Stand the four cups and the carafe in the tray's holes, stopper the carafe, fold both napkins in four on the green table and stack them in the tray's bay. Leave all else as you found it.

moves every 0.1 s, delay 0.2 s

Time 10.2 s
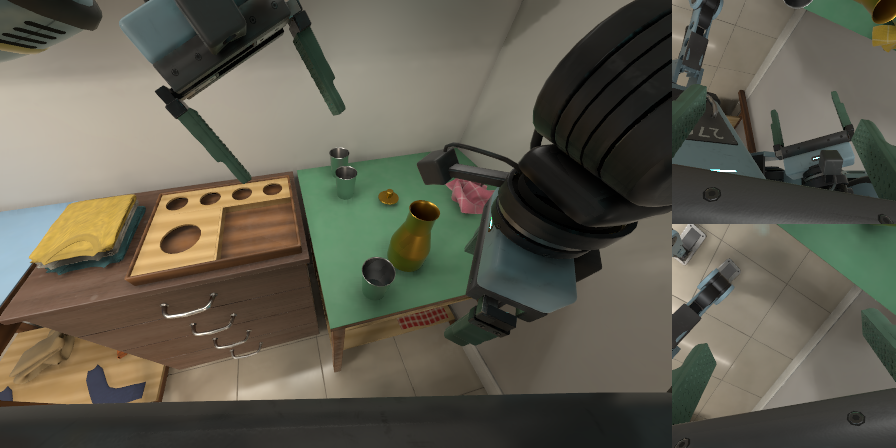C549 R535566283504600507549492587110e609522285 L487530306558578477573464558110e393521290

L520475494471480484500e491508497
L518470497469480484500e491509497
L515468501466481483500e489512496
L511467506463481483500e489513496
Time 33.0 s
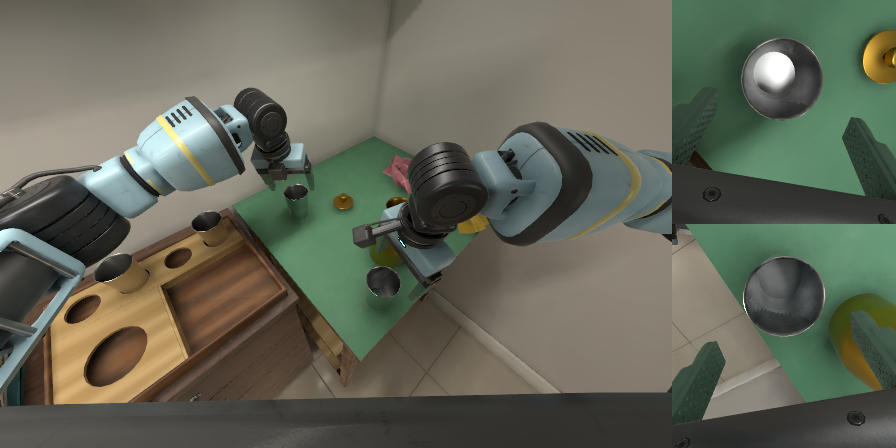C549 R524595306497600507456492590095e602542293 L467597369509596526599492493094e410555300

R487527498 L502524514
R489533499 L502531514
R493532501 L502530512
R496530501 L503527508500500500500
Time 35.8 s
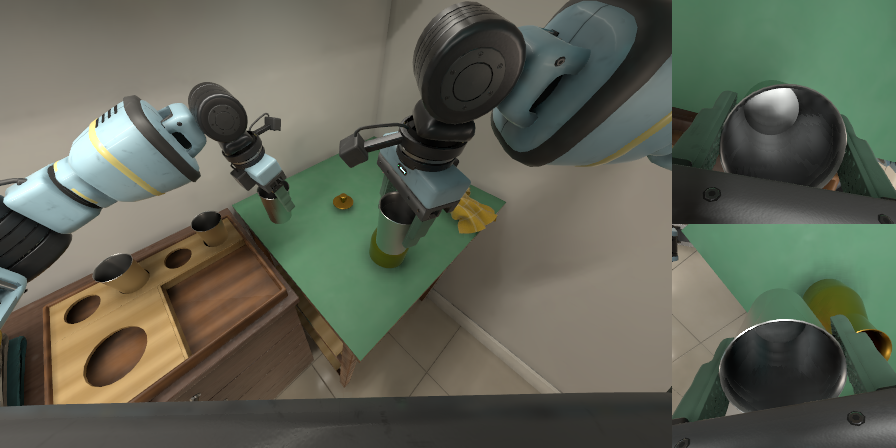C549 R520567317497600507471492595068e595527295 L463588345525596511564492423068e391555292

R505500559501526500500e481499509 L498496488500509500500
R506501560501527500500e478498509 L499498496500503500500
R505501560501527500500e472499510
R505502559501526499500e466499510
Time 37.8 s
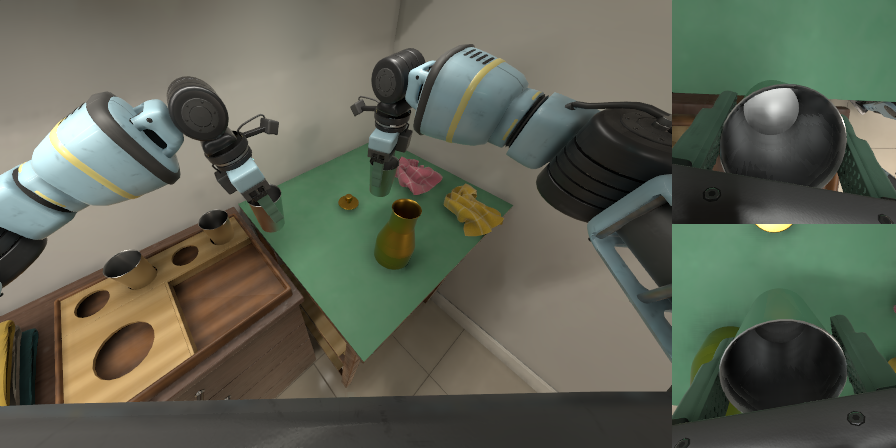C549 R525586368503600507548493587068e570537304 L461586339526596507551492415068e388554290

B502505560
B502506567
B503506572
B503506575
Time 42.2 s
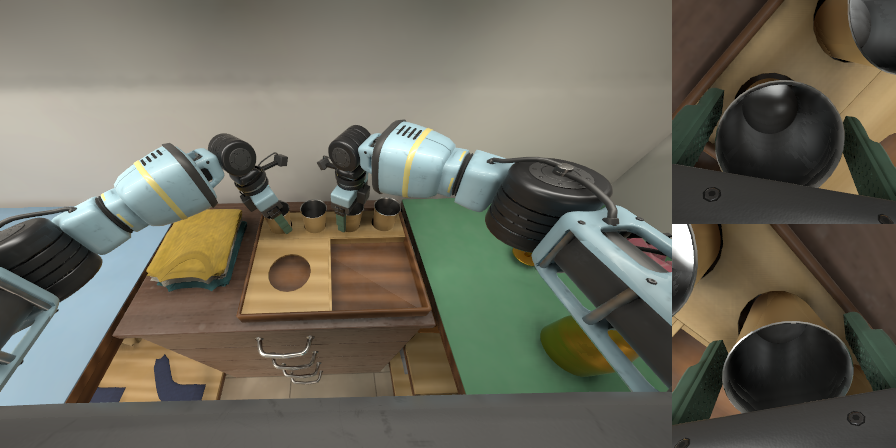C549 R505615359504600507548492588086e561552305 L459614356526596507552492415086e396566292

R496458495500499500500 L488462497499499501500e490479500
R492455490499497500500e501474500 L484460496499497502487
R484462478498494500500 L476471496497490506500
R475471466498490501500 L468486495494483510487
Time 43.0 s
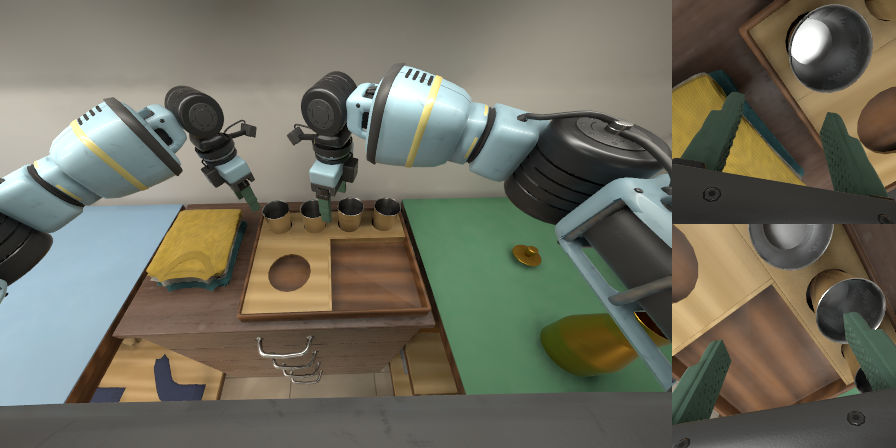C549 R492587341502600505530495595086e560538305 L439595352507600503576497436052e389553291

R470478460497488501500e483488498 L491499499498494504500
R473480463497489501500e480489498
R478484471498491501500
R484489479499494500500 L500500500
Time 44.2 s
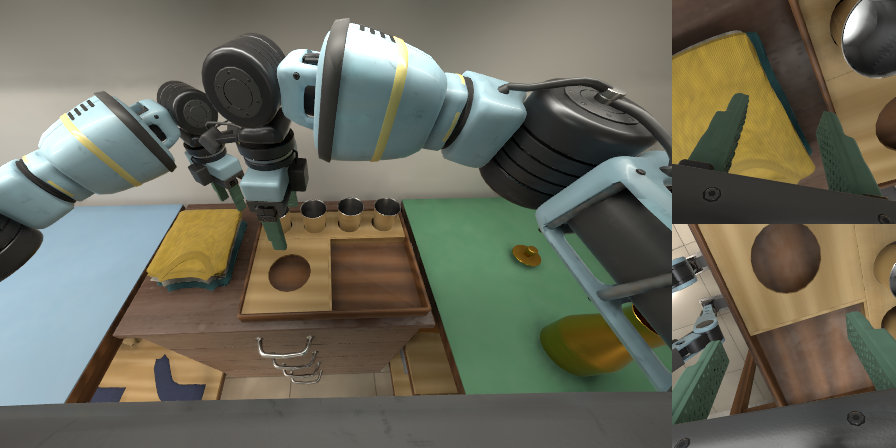C549 R474575318500600500507500600089e550531304 L434594352500600500583500444052e389552290

B473479471
B467473465
B463470461
B462470460
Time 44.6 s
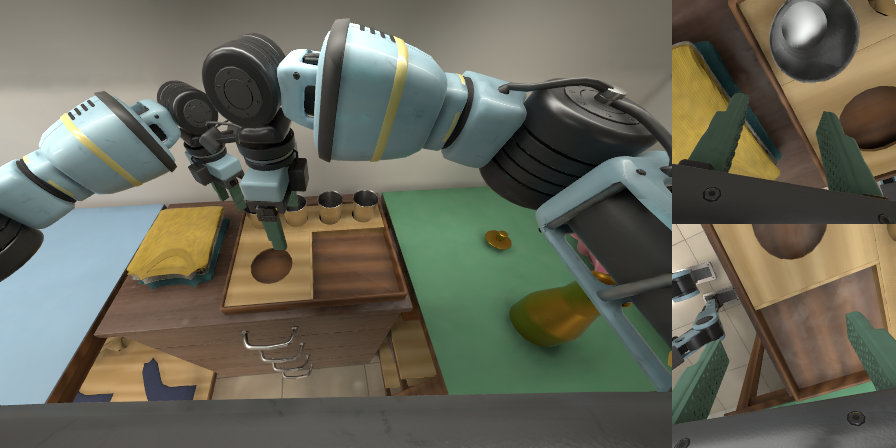C549 R474575318500600500507500600089e550531304 L434594352500600500583500444052e388552291

B463472461
B467475466
B474479472
B483486481
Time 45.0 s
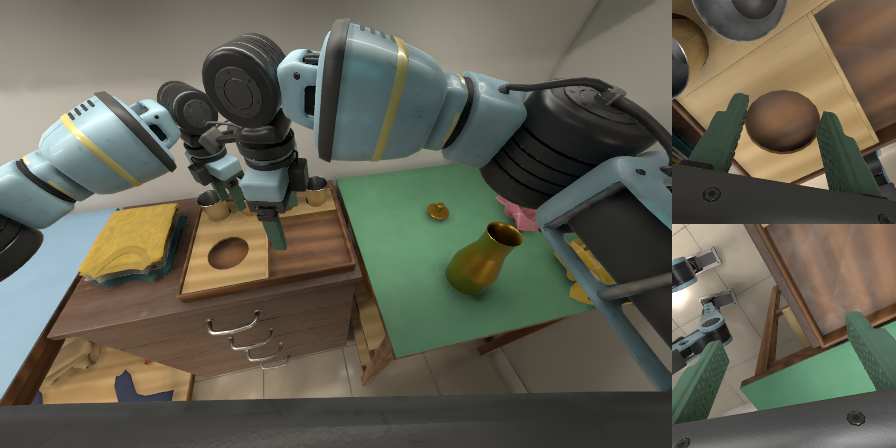C549 R474574318500600500507500600089e549531304 L434594352500600500583500444052e388552291

B492493491
B500497494
B505494487
B509486475
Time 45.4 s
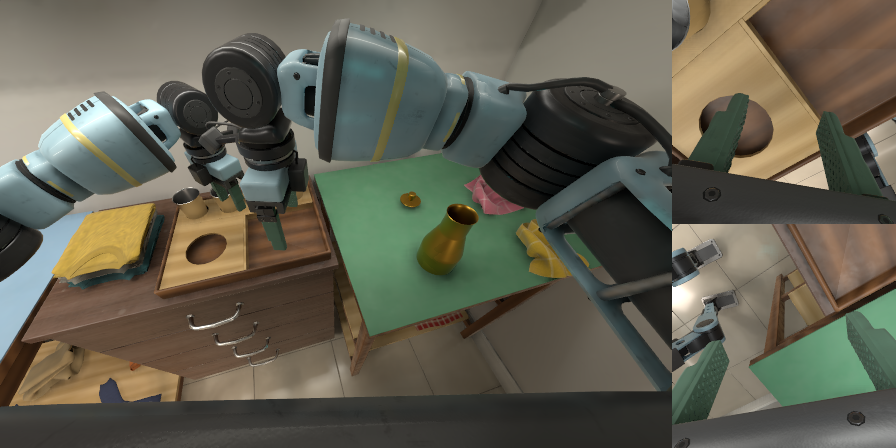C549 R474574318500600500507500600089e549531304 L434594352500600500583500444052e388552291

B512478464
B514473454
B516469447
B518466442
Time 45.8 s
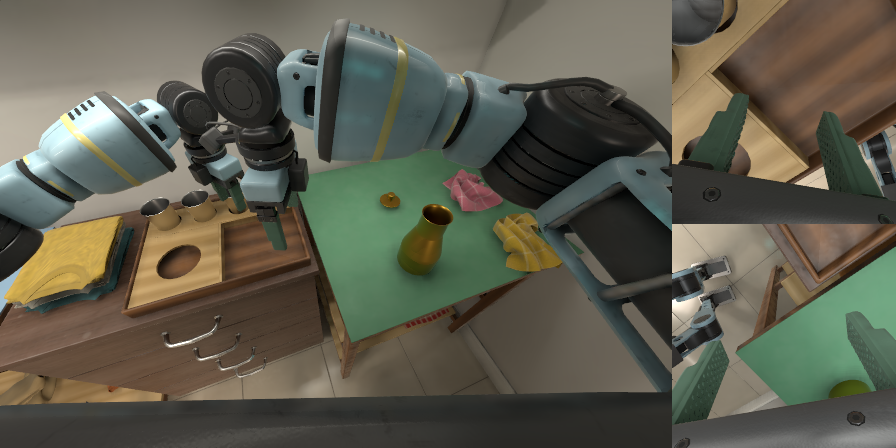C549 R474575318500600500507500600089e549531304 L434594352500600500583500444052e388552291

B518465440
B518465441
B517467444
B516471450
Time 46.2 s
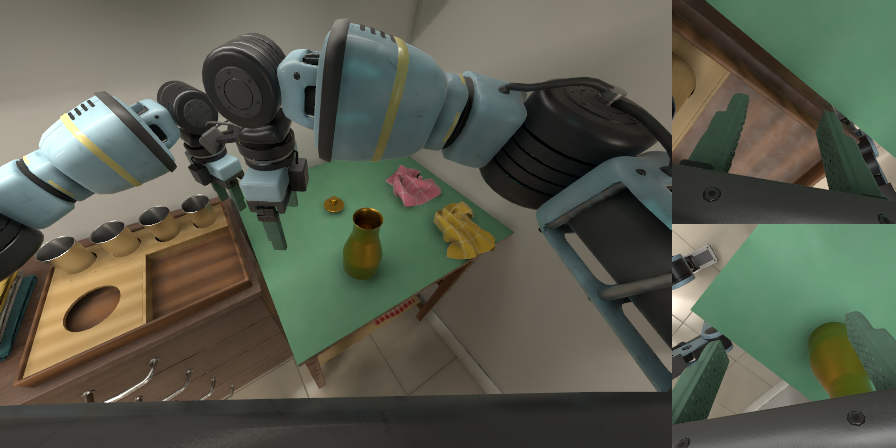C549 R474575318500600500507500600089e549531304 L434594352500600500583500444052e388552290

B513476457
B510482467
B507488478
B503494490
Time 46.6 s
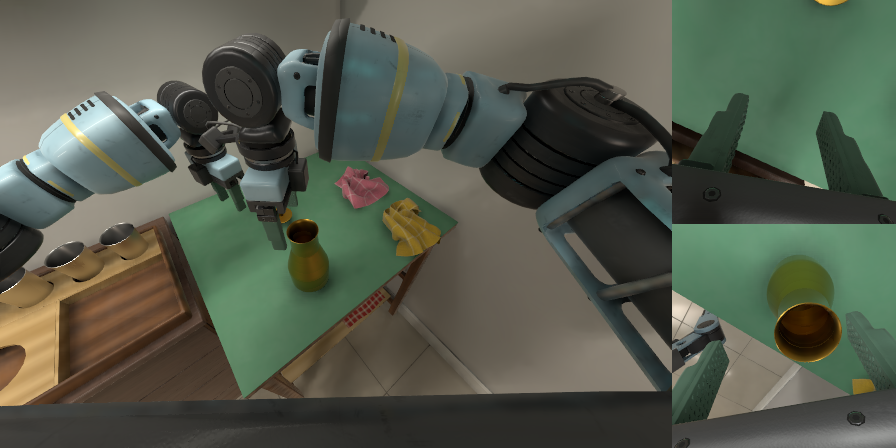C549 R474575318500600500507500600089e549531304 L434594352500600500583500444052e388552290

hold
hold
hold
hold
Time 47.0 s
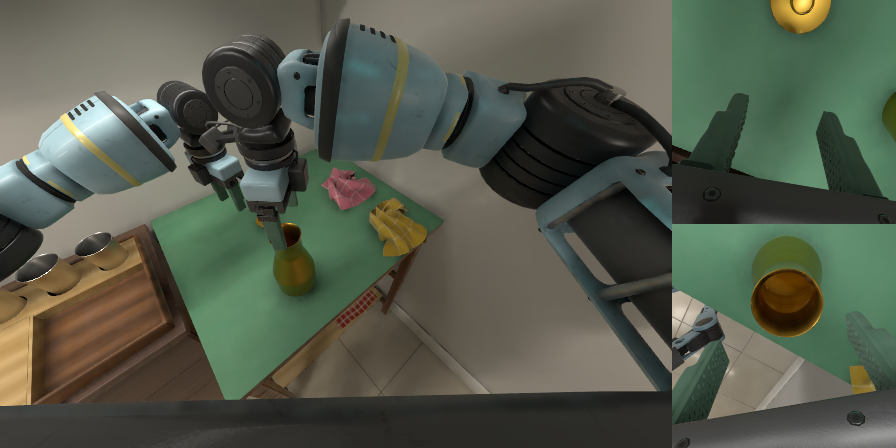C549 R474575318500600500507500600089e550531304 L434594352500600500583500444052e388552291

hold
hold
hold
R496512503 L507508509
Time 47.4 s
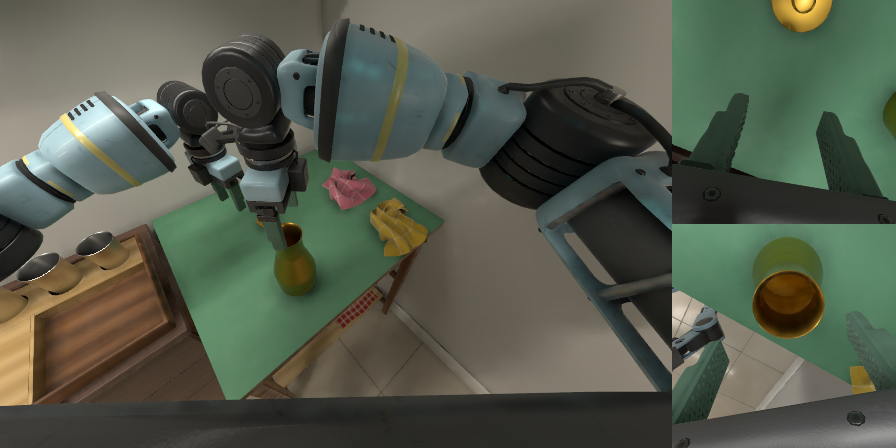C549 R474575318500600500507500600089e549531304 L434594352500600500583500444052e388552291

R492525505500501500500 L514518519
R494531504 L520526526500501500500
R498531502 L522528528
R500528500 L519528523
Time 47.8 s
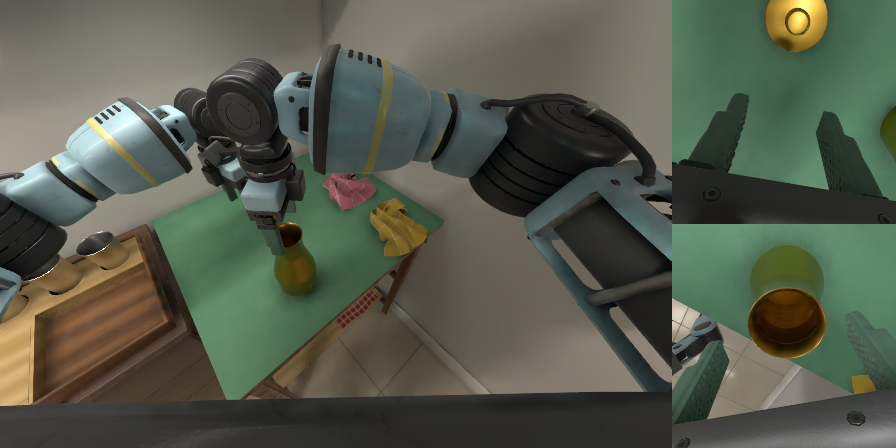C549 R472583319500600500508500600089e547536304 L439601359500600500583499444052e397554295

R500523500500500500460 L512528516
R499513500500500500460 L506528509501501500500
R499504499500500500464 L503527505
L502525502
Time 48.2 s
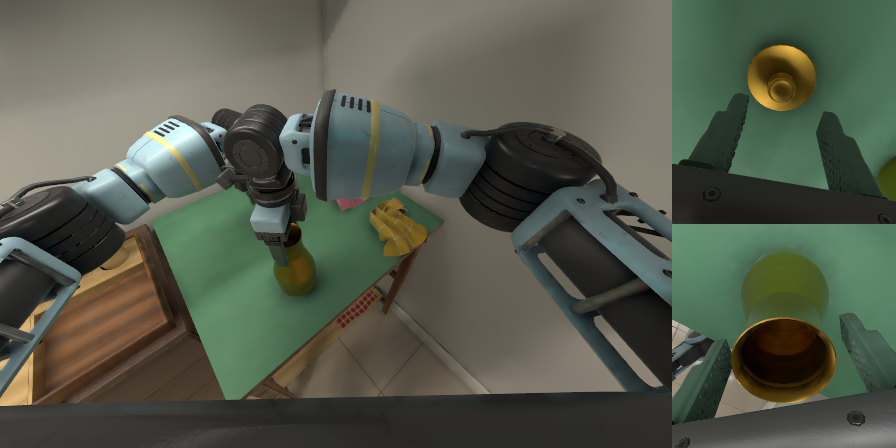C549 R472593319500600500508500600066e547542305 L445613366500600500582500443052e408559299

L501521501
L500512500
hold
hold
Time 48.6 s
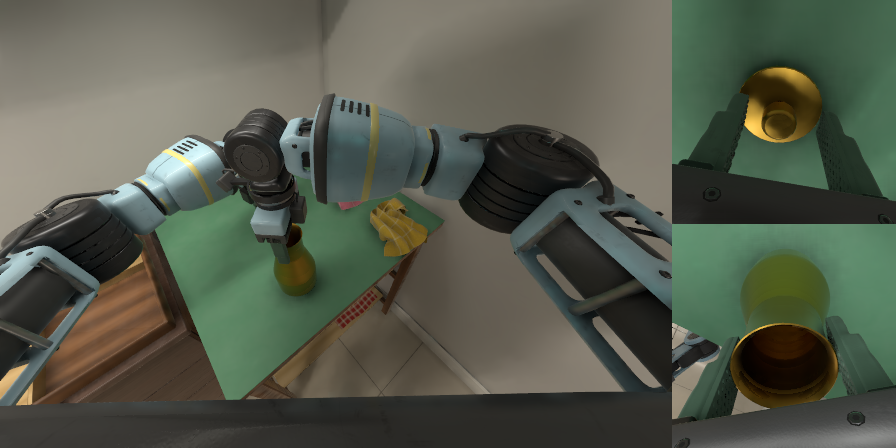C549 R472593319500600500508500600061e547542305 L446622367500600500582500443052e410563298

L500500500500500500460
L500500500500500500460
L500500500500500500460
L500500499500500500471
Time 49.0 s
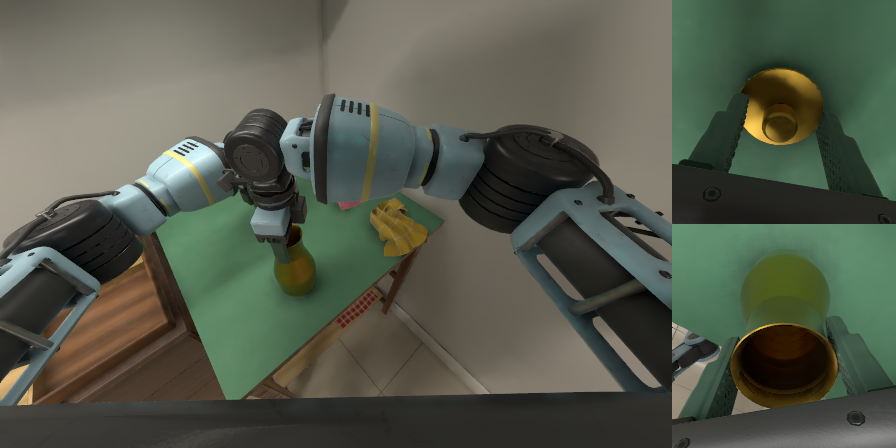C549 R472593319500600500508500600061e547542305 L446622367500600500582500443038e410563298

hold
hold
L500500500
hold
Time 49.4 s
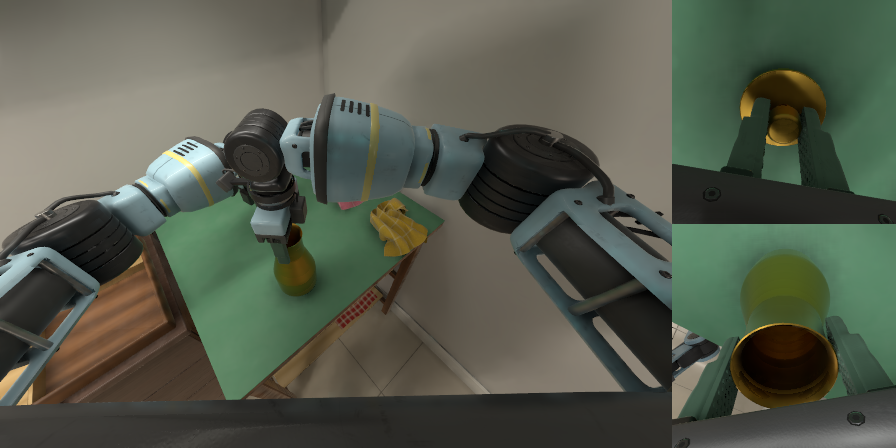C549 R472593319500600500508500600061e547542305 L446622367500600500582500443022e410563298

hold
hold
hold
R500499500
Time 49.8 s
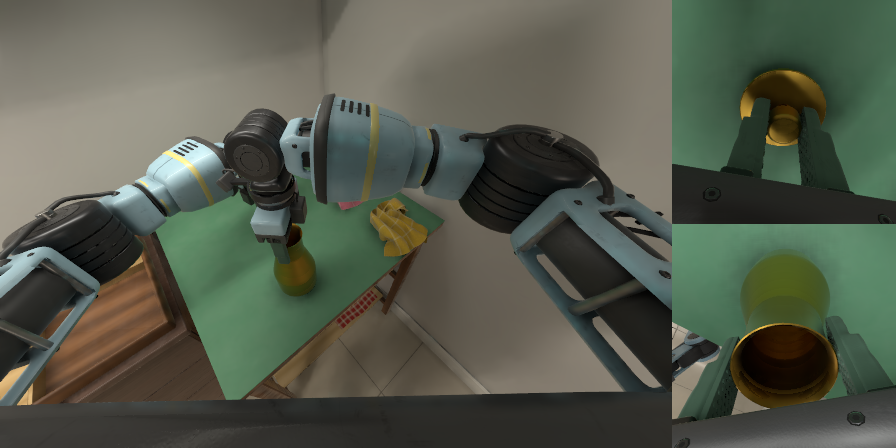C549 R472593319500600500508500600061e547542305 L446622367500600500582500443022e410563298

hold
hold
R500483500e501487499 L500484499e496489502
R503467503500502500500 L501467497
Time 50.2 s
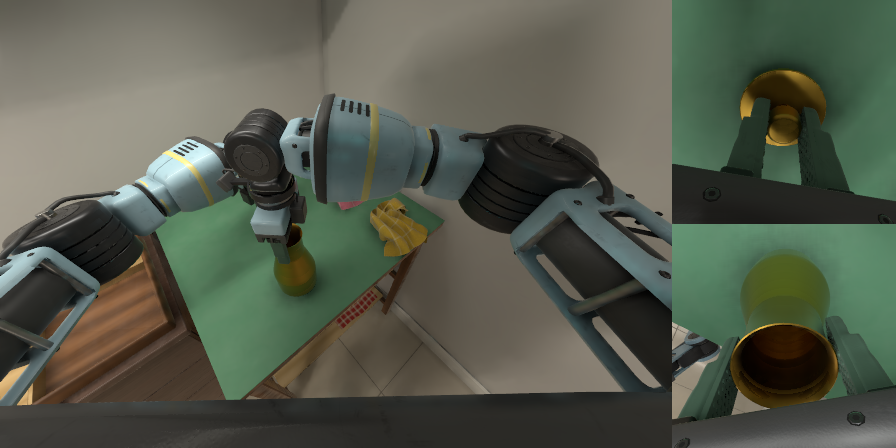C549 R472593319500600500508500600061e547542305 L446622367500600500582500443022e410563298

R513462510501507500500 L502458486500501500500
R525466518500514500500 L503460472499502500500
R535472527500520500500 L504463462499503500500
R540478532500523500500 L505466455499504500500
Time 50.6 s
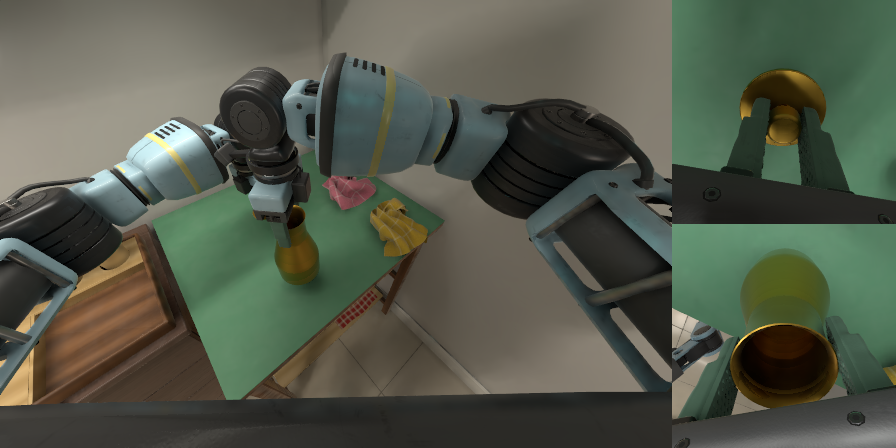C549 R478579323500600500519500598061e552534305 L447606361500600500581500442022e402557297

R543481533500524500500e529489498 L505468452499504500500e473490488
R543481532500524500500e527488497 L505467451499504500500e476488488
R542481532501524499500 L505467451499505500500e478480489
R540482531501523499500 L505468452499505500500e481475490
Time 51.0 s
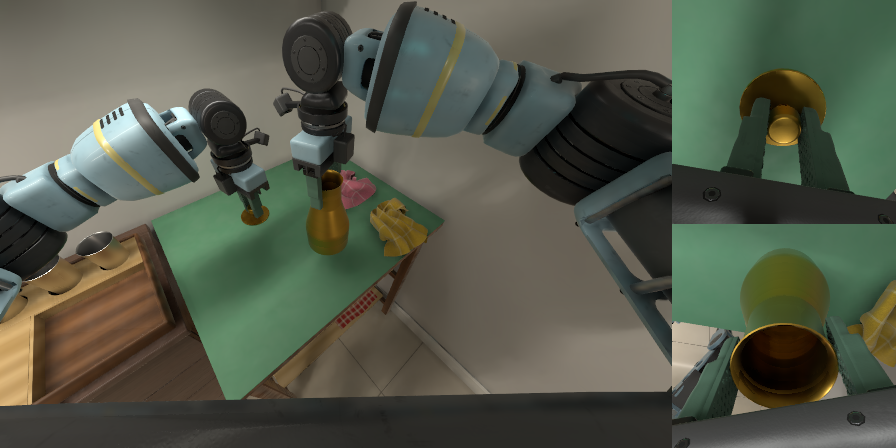C549 R496570338500600500553501585061e564529304 L448592340500600501578500437022e390553292

R532485525500518500500 L505469453499504500500e484471490
R522489517500513500500 L505470455499504500500e486474490
R511495508500507500500 L504475463e490479492
L503483474499502500500e494481494
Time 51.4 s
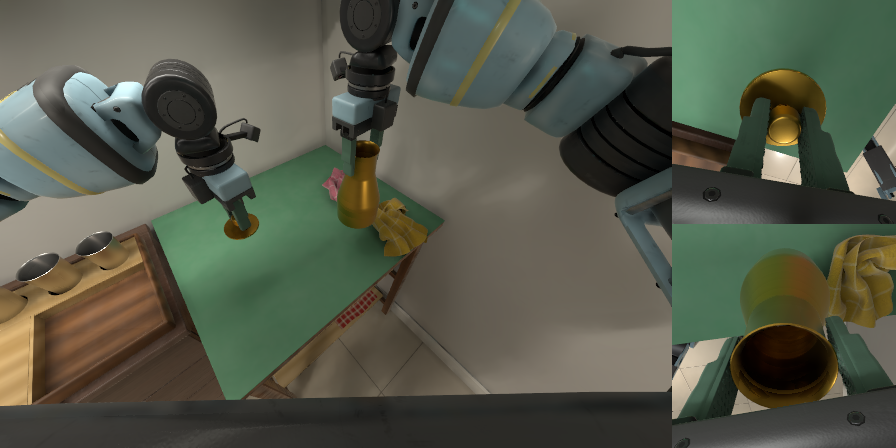C549 R510564348500600500574500567061e570526303 L451578320500600501573501432022e383541287

L502491486e496487496
hold
hold
hold
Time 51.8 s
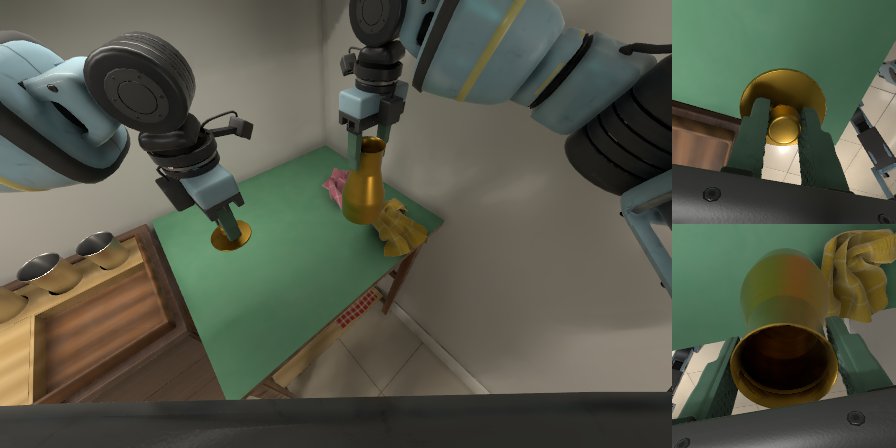C549 R511564349500600500576500565061e570526303 L451573313500600500572500430022e381535286

B500500501
B498503509
B495508523
B491513538
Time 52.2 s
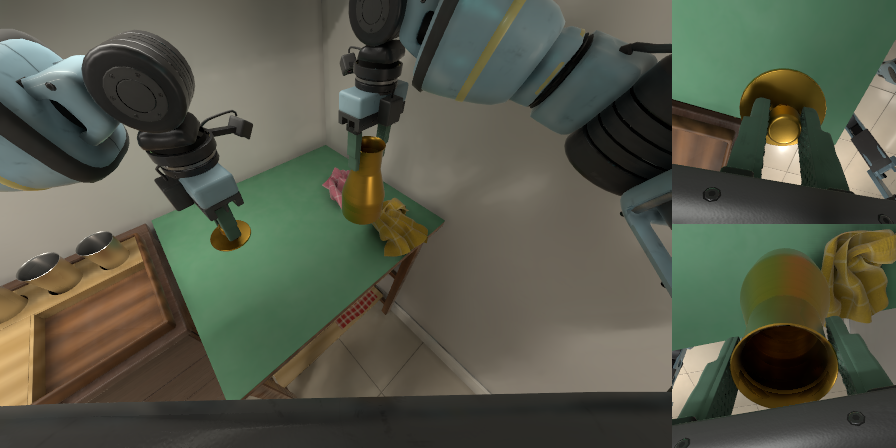C549 R511563349500600500576500565061e570526302 L451573313499600500572500430022e381535285

B487518551
B485521561
B484523568
B483523570
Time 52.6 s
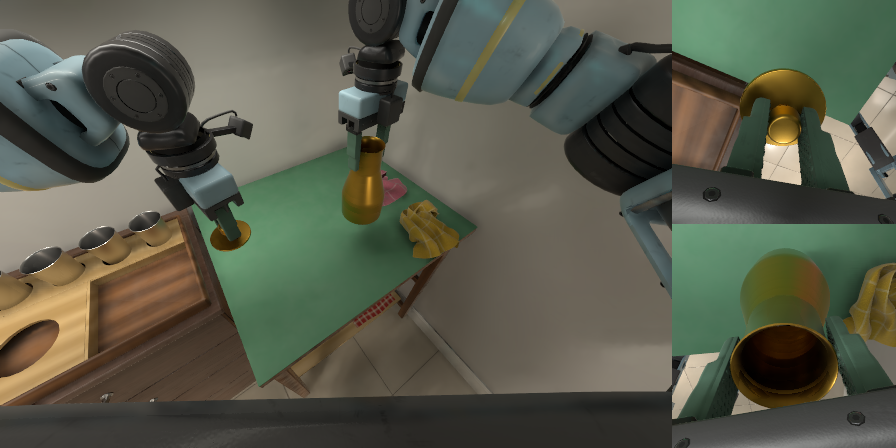C549 R511563349500600500576500565061e570526303 L451573313500600500572500430022e381535285

B483522567
B485520560
B488516549
B492512536
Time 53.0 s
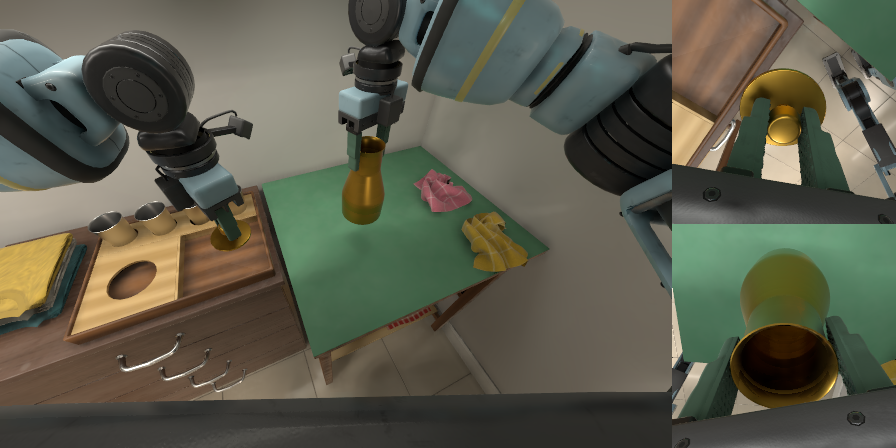C549 R511563349500600500576500565061e570526303 L451573313500600500572500430022e382536286

B495507521
B499503510
B504505512
B508511526
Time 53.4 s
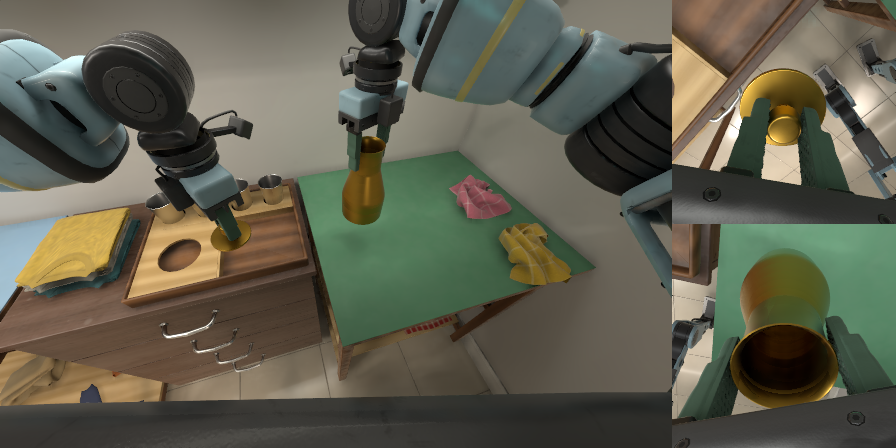C549 R511563349500600500576500565061e570526303 L451573313500600500572500430022e381536286

B511519542
B514525555
L497500500500500499500 B516529564
B517531569
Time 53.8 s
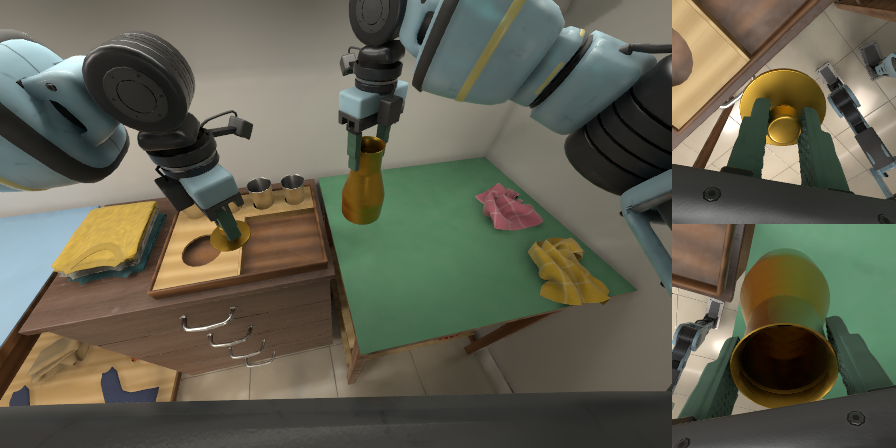C549 R511563349500600500576500565061e570526303 L451573313499600500572500430022e381535285

B517531568
B515529564
B513525556
B511520545
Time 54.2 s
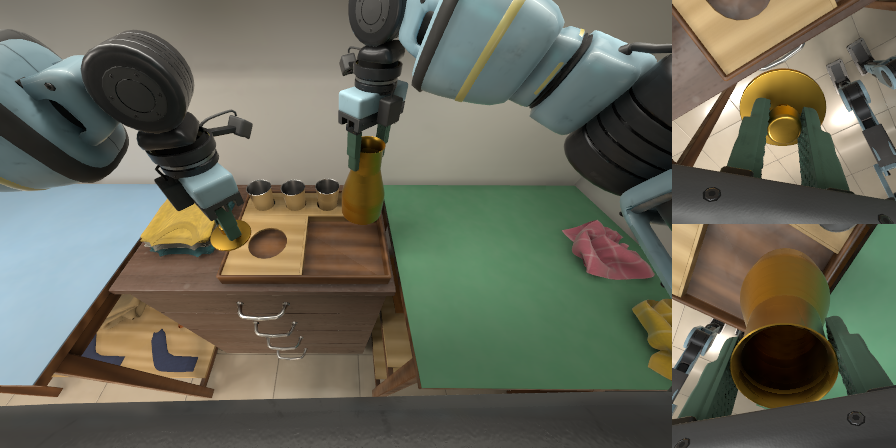C549 R511563349500600500576500565061e570526302 L451574313500600500572500430022e381535285

B508513531
B504506515
hold
hold
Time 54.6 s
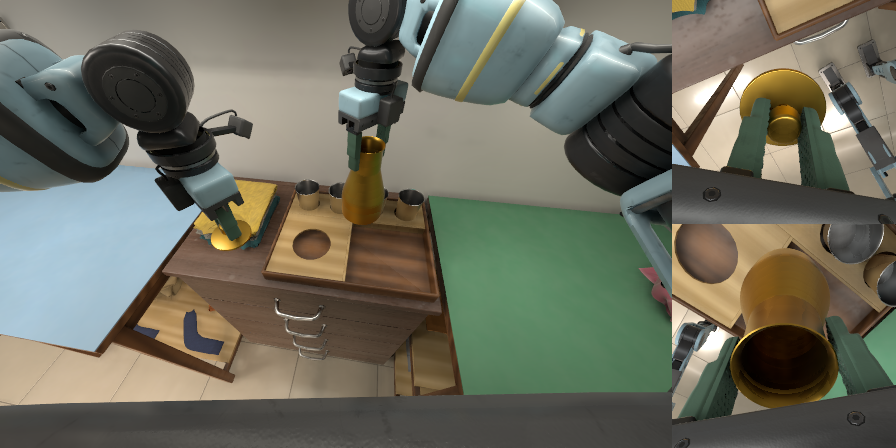C549 R511563349500600500576500565061e571526302 L452574313500600500572500430022e382536285

hold
hold
hold
hold
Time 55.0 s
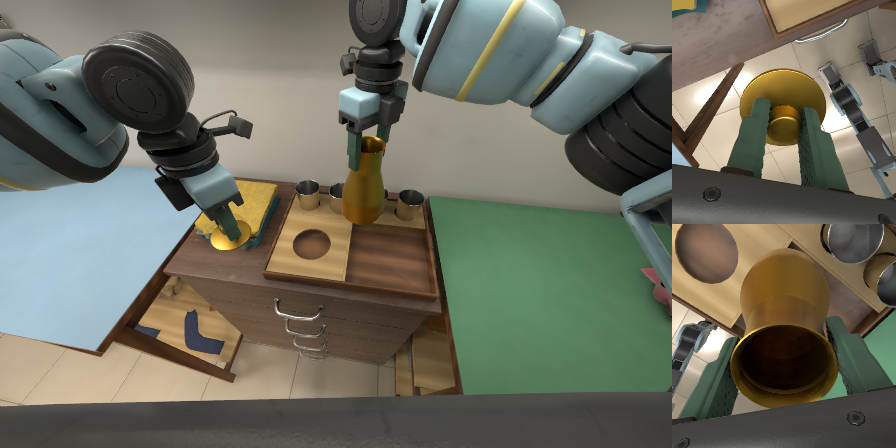C549 R511563349500600500576500565061e570526303 L451573313500600500572500430022e381536285

hold
R484504495
R466510491
R453514487
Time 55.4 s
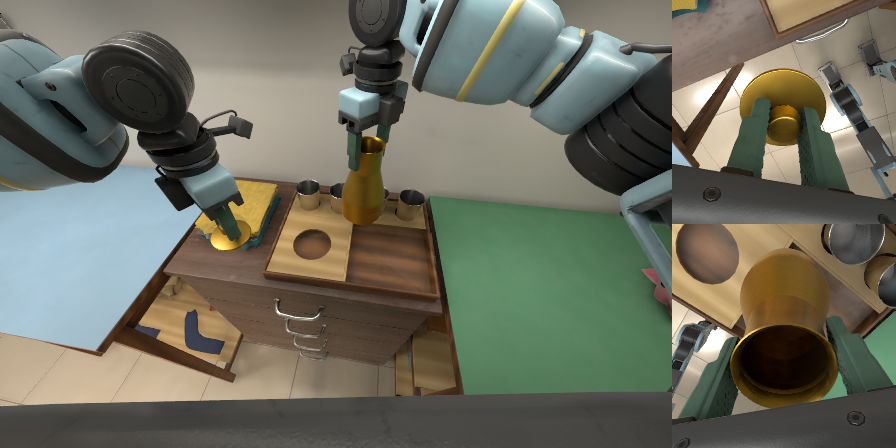C549 R508564348500600500576500565061e568526303 L451573313500600500572500430022e381535285

R449515486
R453516487e464506500
R461516489e468505499
R475514493e482505498
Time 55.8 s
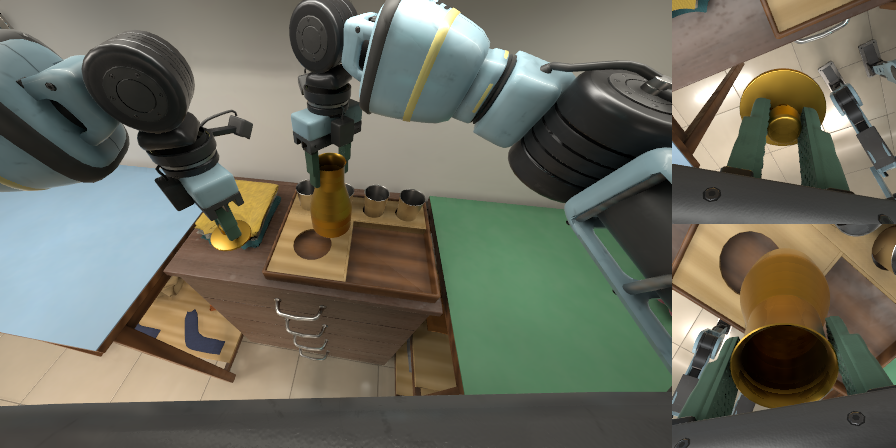C549 R488571343500600500576500565061e553529304 L451573313500600500572500430022e381535285

R488513496
R496513499
R499515499500499500500
R500516500
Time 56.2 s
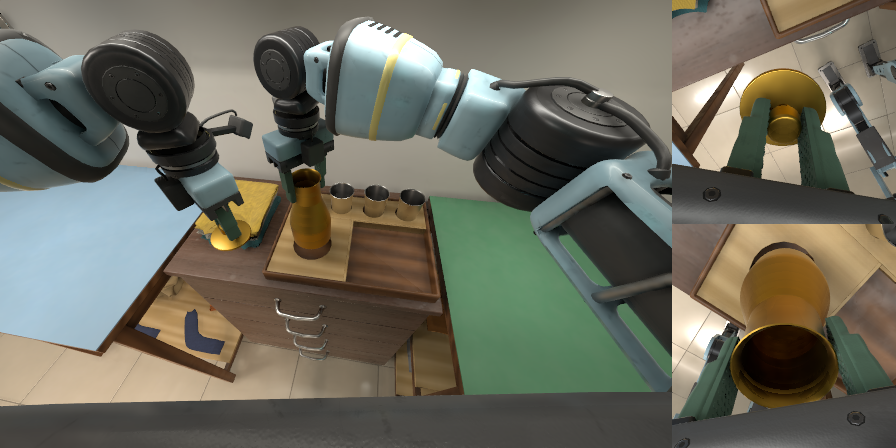C549 R480578341500600500576500565061e547532304 L451573313500600500572500430022e381535285

R500516500
R500516500
R500516499
R500516499
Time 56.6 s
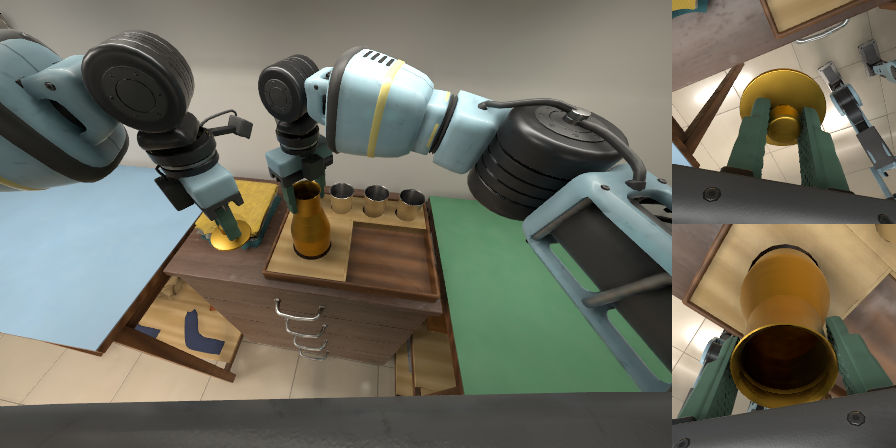C549 R480586341500600500575500566061e548537304 L451573313500600500572500430022e381535285

R501515500
R501508500
R500501500
hold
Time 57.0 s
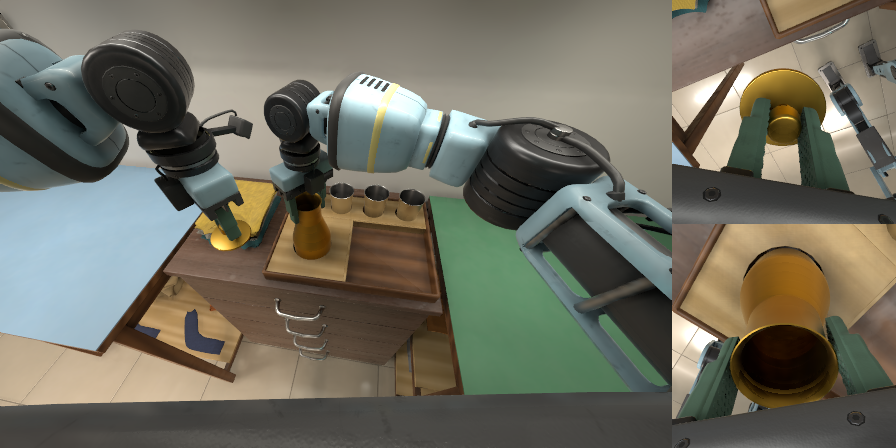C549 R480591341500600500575500566061e549540305 L451573313500600500572500430022e381535285

hold
R500502500500500500517
hold
hold
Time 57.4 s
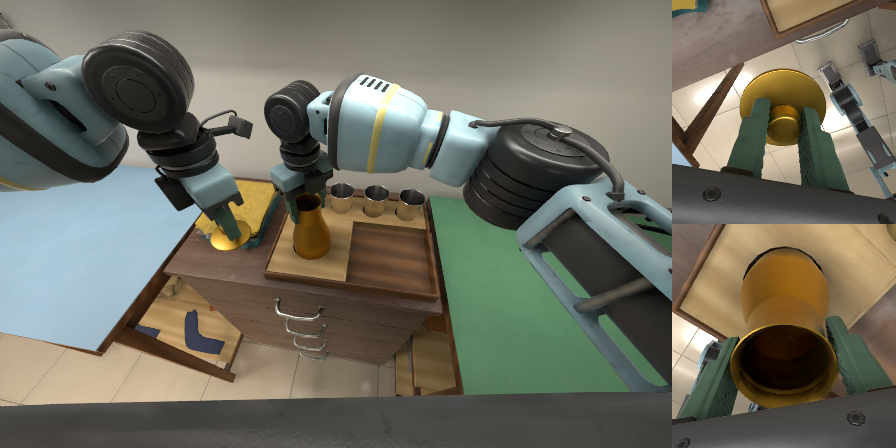C549 R480591341500600500575500566065e548540305 L451573313500600500572500430022e381536285

hold
R500490500
R500473500e500482498
R503460498
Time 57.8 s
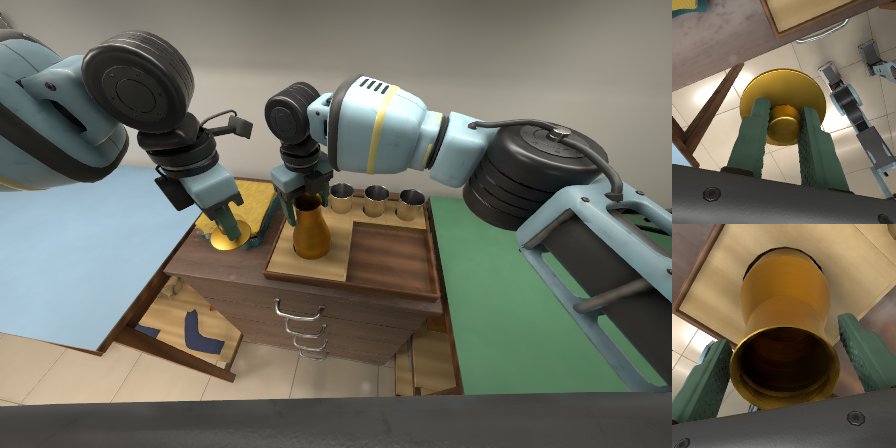C549 R480590341500600500575500566078e548540305 L451573313500600500572500430022e381536285

R510457495
R524468489500499500503
R541484481500498500500
R552497476500498500500e560499498
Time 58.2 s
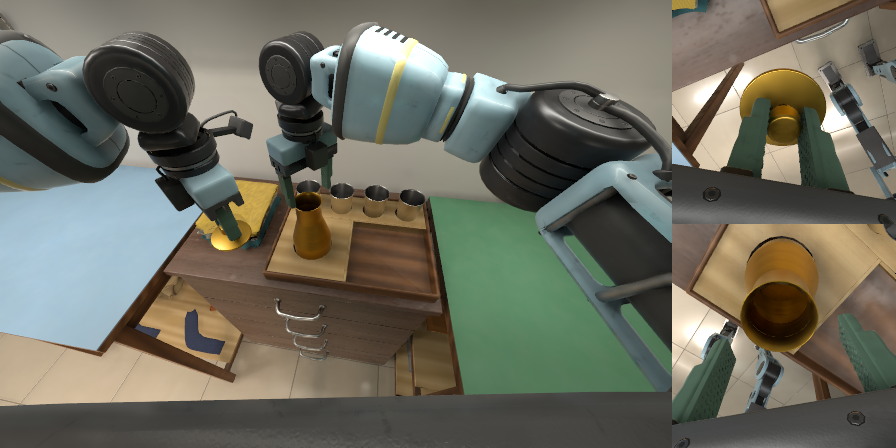C549 R486574338500600500575500566081e554531304 L451574313500600500572500430022e381536286

R555501474500498500500e561498493
R554501473499498500500 L508498503500502500500
R554500473499498500500 L523497508500505500500
R555502474499497499504 L539496513500507500500
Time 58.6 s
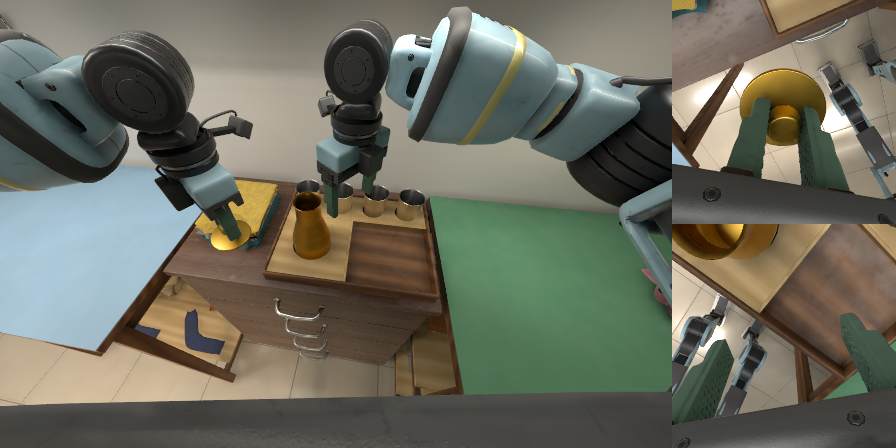C549 R508573327499600501573500569081e581531302 L453573314500600500571500430022e382535286

R555501475 L549495516500509500500
R548501477499498500500 L553494517501510500500
R536501482499498500500e534501479 L553494517501511500500e552491520
R522501489 L546494515500509500500
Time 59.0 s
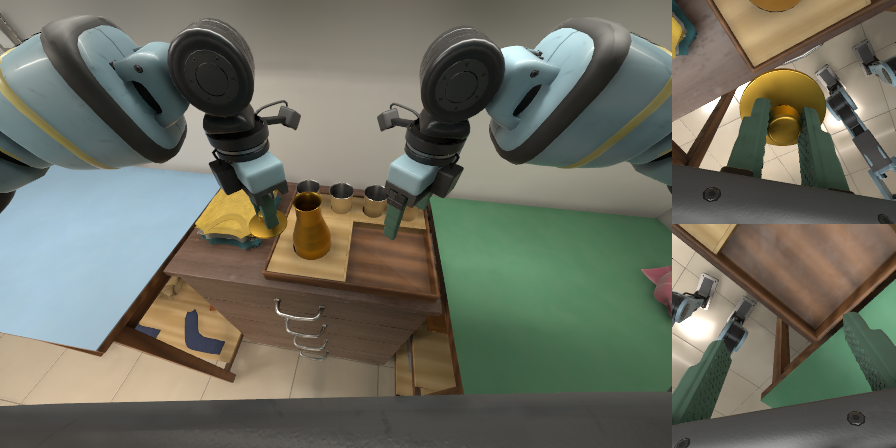C549 R531573317500600501570500571085e603533292 L472571320500600500561500421022e401534297

R509500495 L534495512500507500500
R501500499 L520498507501504499500
L508499503501502499500
hold
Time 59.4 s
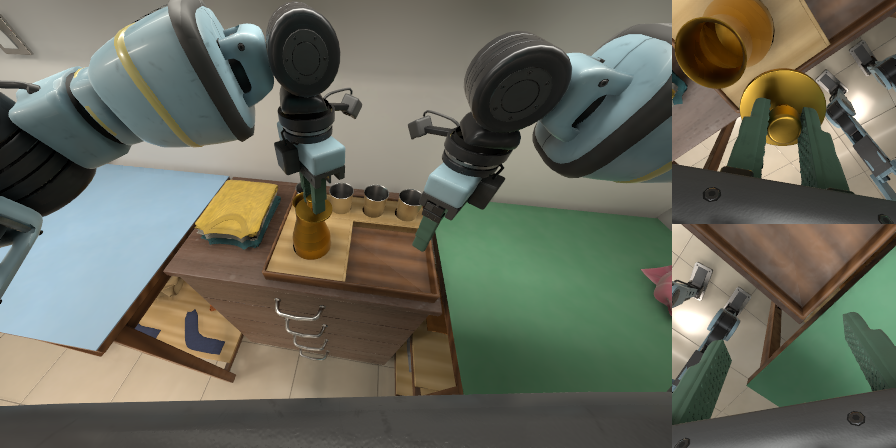C549 R537574313500600500570500572085e608533288 L488569325500600500552500415022e416531301

hold
hold
hold
hold
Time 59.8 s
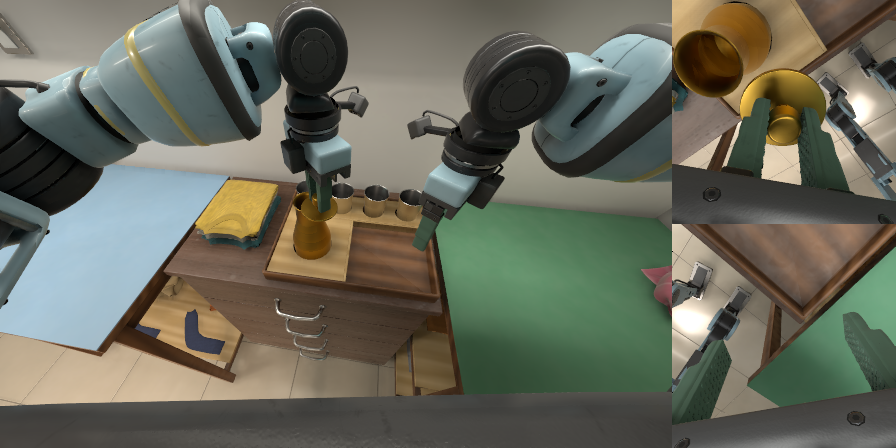C549 R537574314500600500570500572085e608533288 L489569325500600500552500414022e417531301

R500501500
hold
hold
hold
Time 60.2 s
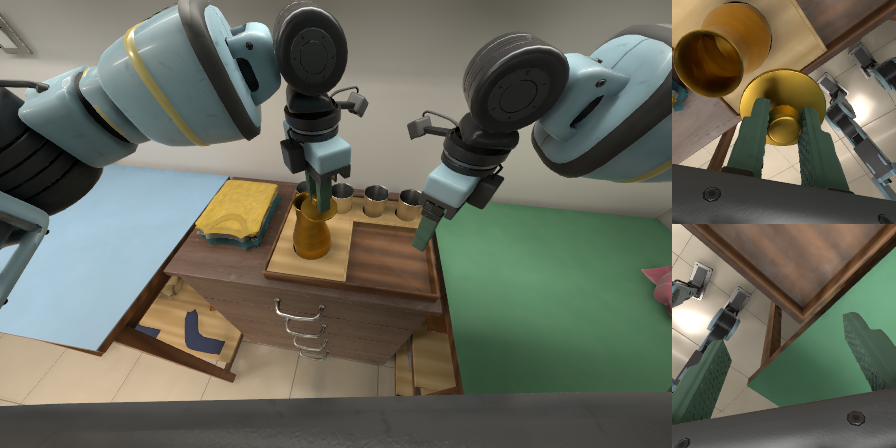C549 R537574314500600500570500572085e608533288 L489569325500600500552500414022e417531301

L492502513
L485505526
L483507531
L484507529
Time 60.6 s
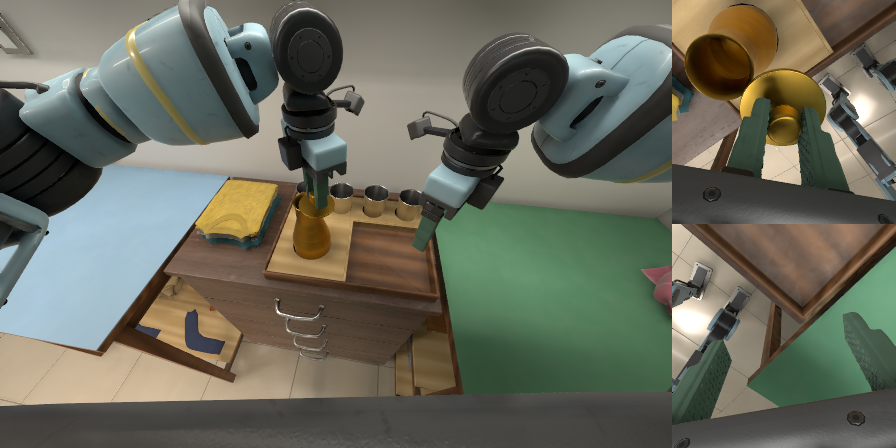C549 R537574314500600500570500572085e608533288 L485570331500600500552500414022e416533301

L489508519
L495509509
L498511504
L500513501e498503500
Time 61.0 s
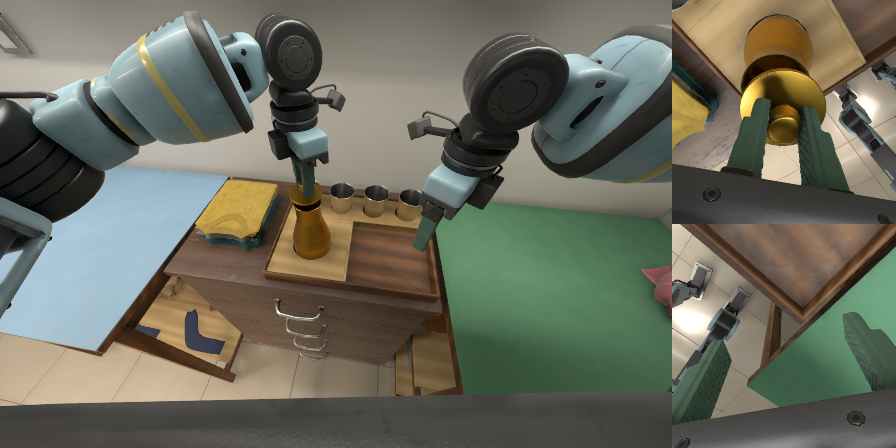C549 R537574314500600500570500572085e608533288 L481574339500600500552500414022e415535301

L500513500
L500511500
L500507499
hold
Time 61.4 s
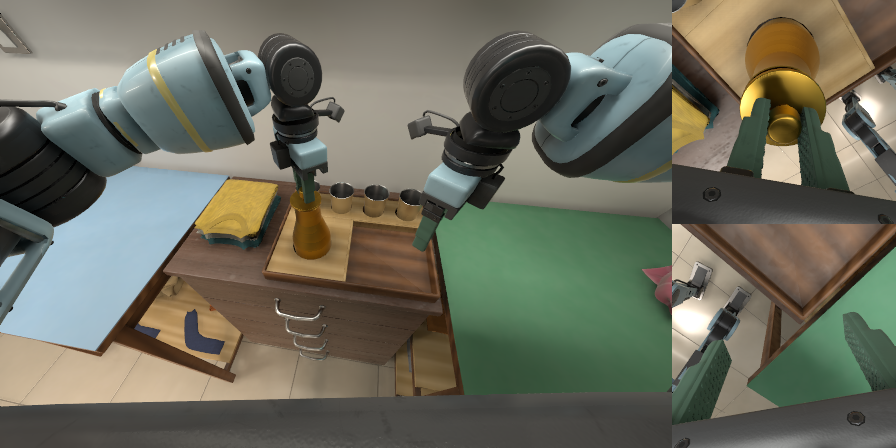C549 R537573313500600500570500572085e608533288 L481579340500600500552500414022e414536301

hold
hold
L500503500499500501523
hold
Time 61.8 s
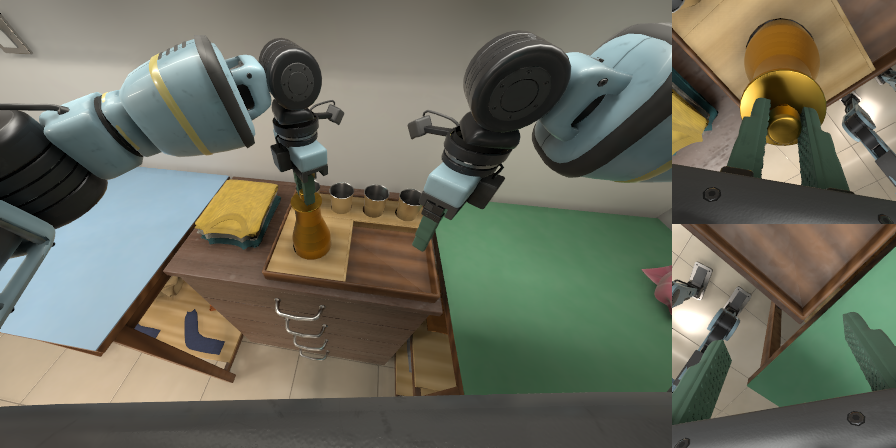C549 R537574314500600500570500572085e608533288 L481579340500600500552500414022e414537301

L500502499500500500500
hold
R508500499500501500504 L500491500
R523501498500503500500 L500476501
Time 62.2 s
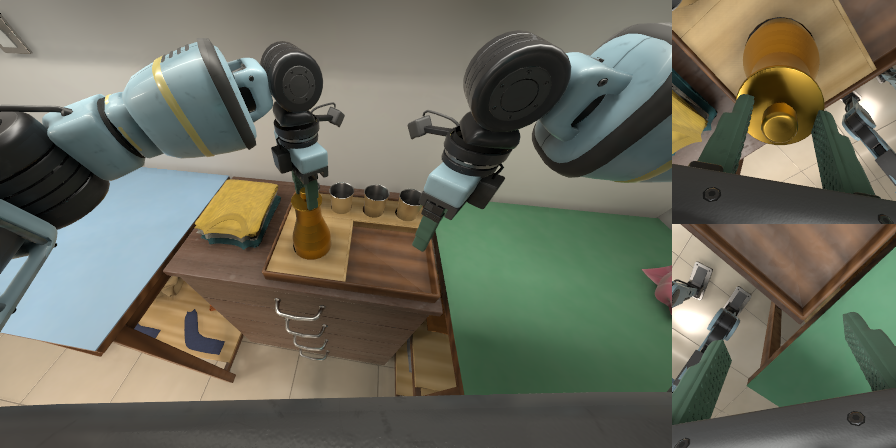C549 R537573313500600500570500572085e608533288 L481580339500600500552500414045e414537301

R538503497500505500505 L501468498501502496508
R548504495500506500500 L502471494503506490500
R553504495500507500504e535504462 L502480492504510484519
R553503495500508500500 L503488489505513479500
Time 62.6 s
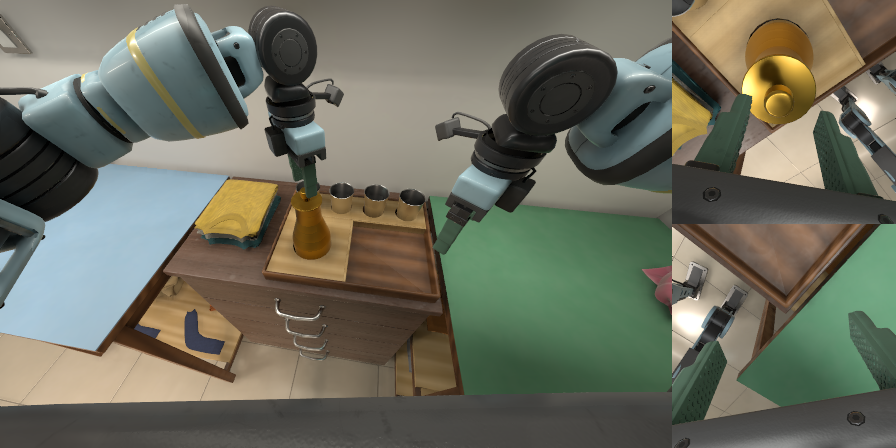C549 R551575312500600500574500567093e619536279 L481568338507600502548498412053e411533300

R553503495500508500504 L504492487505514476513
R554504495500507499500 L504493487505514475500e464524486
R554504496500507499504 L503492487506514475512e466525484
R554504496500508500500 L503492486506515475500e470528483
